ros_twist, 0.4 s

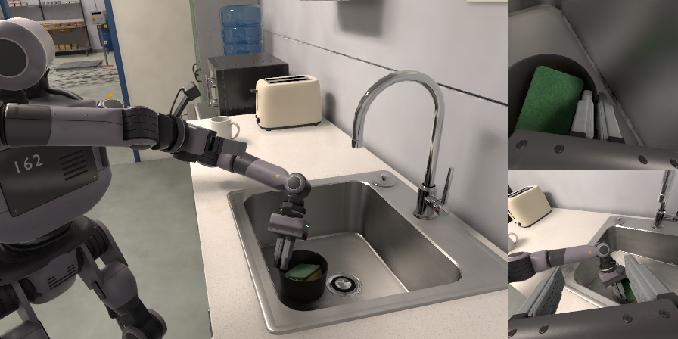R 512 188 1144, 15 90 -41, 98 -18 -1, 86. L 590 275 799, 10 -64 -76, -99 -13 -2, 8. Camera 1002 -413 1426, -52 75 -41, 83 55 -5

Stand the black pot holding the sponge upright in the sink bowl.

right_twist: {linear: {x: 0.000, y: 0.000, z: 0.000}, angular: {x: 0.00, y: 0.00, z: 0.00}}
right_gripper: {position: 0.086}
left_twist: {linear: {x: 0.000, y: 0.000, z: -0.008}, angular: {x: 0.00, y: 0.00, z: 0.00}}
left_gripper: {position: 0.000}
